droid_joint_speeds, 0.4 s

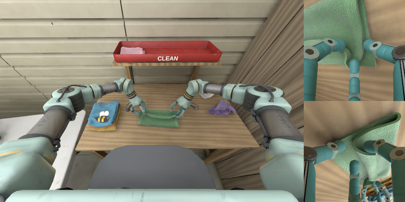R joints 80 35 -107 74 -86 74 63, 521 -172 35, -20 37 -91, -54 73 41, 34, tips 0 -25 146, 21 13 146, -21 13 146. L joints 75 23 -97 69 -96 79 113, 534 68 36, -20 -37 -91, -16 92 -35, 33, tips 0 25 146, 21 -12 147, -22 -12 147. Torso joints 367. Base. Head 0 48. Camera 106 -1 640, 66 0 -75, 0 -100 0

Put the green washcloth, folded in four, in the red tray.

[0.17, 0.05, -0.02, 0.12, -0.05, 0.11, -0.04, 0.74, 0.000, 0.000, 0.000, 0.005, 0.002, 0.000, -0.005, 0.002, 0.000, 0.16, 0.10, -0.02, 0.27, -0.08, 0.03, 0.12, 0.74, 0.000, 0.005, 0.000, 0.003, -0.002, 0.000, -0.002, -0.003, 0.000, 0.000, 0.000, 0.000, 0.000, 0.00, 0.00]
